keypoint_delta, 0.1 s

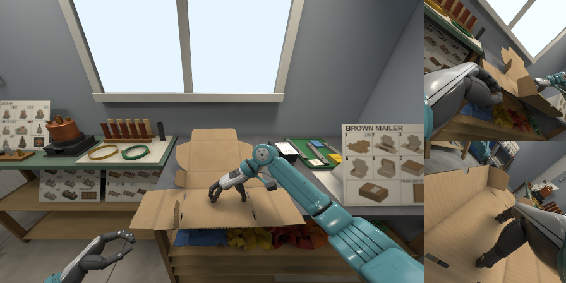R 59 444 363, -3 100 1, -100 -3 0, 96, tips 15 -12 122, 21 104 125, 4 106 125. L -237 451 211, 97 9 21, 21 1 -98, 8, tips 16 -38 121, 20 -59 123, 4 -64 124. Base. Head 0 29. Camera 1259, 0 48 88, 100 0 0

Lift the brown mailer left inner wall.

R499514499496498498514503497t499505501i500501500m502493501 L500525514504500482497500517t499512503i501492502m500497502 B500500500
